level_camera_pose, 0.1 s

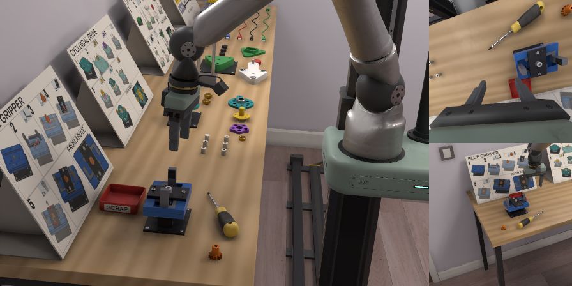R -54 615 1414, -5 100 2, -29 1 -96, 64. Camera 765, 2 40 92, 100 -4 0
R486654603495600502471501404064

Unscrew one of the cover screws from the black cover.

R483653598495600502436498424052
